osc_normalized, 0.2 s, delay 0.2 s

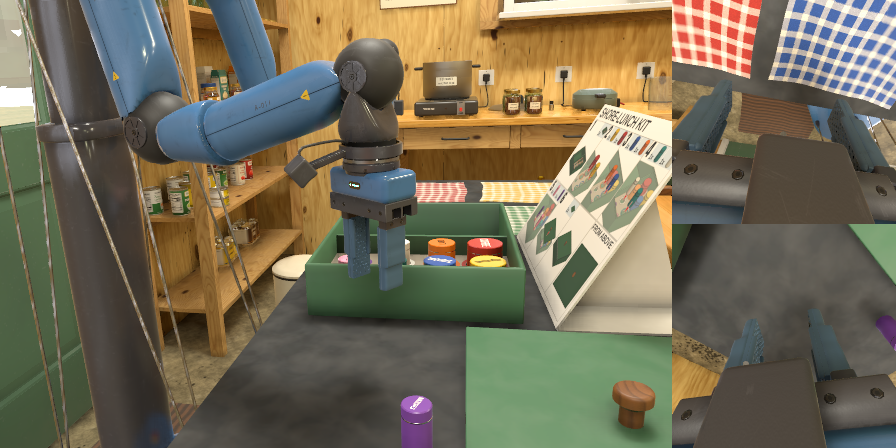R 463 -338 124, 0 1 -100, 76 -65 -1, 45. L 387 468 156, 0 0 -100, 0 -100 0, 94. Base. Camera 550 -954 357, -20 94 -27, 98 19 -5

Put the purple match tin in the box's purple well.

[0.088, -0.249, -0.004, 0.000, 0.000, 0.000, 0.05, 0.000, 0.000, 0.000, 0.000, 0.000, 0.000, -1.00, 0.000, 0.000, 0.000]
